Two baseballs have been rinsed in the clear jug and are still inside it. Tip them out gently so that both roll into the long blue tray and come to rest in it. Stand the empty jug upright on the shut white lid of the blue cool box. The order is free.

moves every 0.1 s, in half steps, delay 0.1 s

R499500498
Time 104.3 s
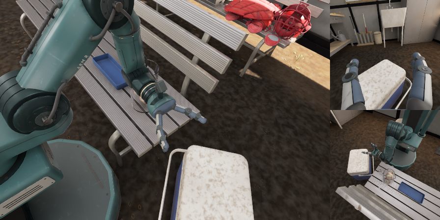C554 R518590299560507420420504440106t500437622i510562623m490562623e473531333

R488502508501496502500
R467504524502488501500
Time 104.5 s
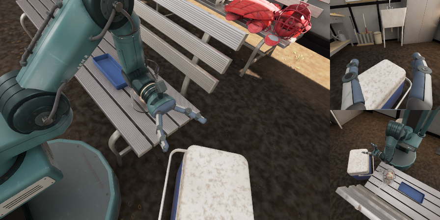C554 R517590299561507421421504439106t500437622i510562623m490562623e472531333

R445506541504482501500
R428508554508476500500
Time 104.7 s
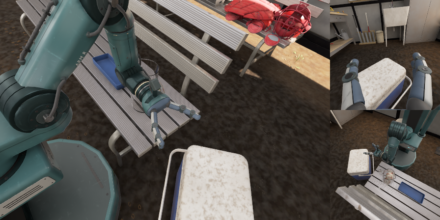C554 R512591304566508425425504434106t500437622i510562623m490562623e467530337

R423510557518476491500
R427510552532480481500
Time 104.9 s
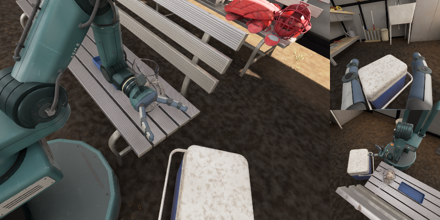C554 R502593312575511434433514427106t500437622i510562623m490562623e459529343

R438510547546486470500
R446508543555490466500
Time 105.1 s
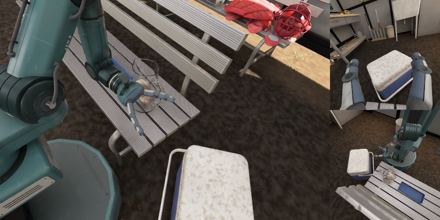C554 R496594317579513440440534428106t500437622i510562623m490562623e452529347

R449508540559492465500
R454506536560494464500
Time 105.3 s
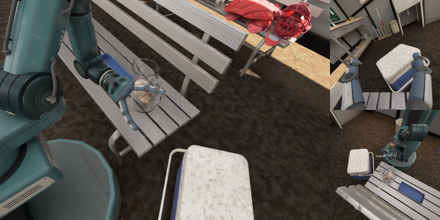C554 R490595321583515446448557436106t500437622i510562623m490562623e445529350

R457506533563496465500
R461506530565498467500
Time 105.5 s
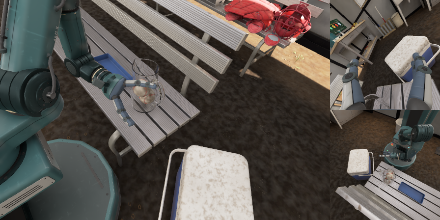C554 R487595324585516450455571446106t500437622i510562623m490562623e439529352

R463506529566498469500e453500495
R465506529565500471500
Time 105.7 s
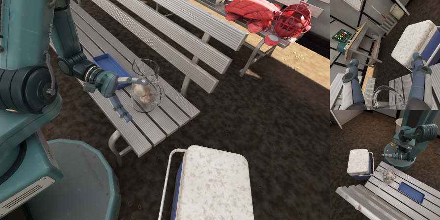C554 R483596328588517455465587465106t500437622i510562623m490562623e433529353

R466506528567500473500e462500477
R467506530568500474500e470504467
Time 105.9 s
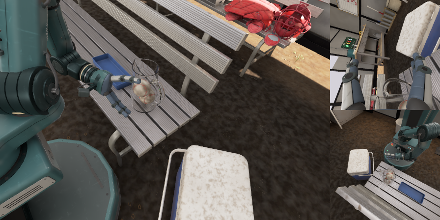C554 R480597331589518459475596487106t500437622i510562623m490562623e429529351

R466508528568500476500e471508471
R465508529567500479500
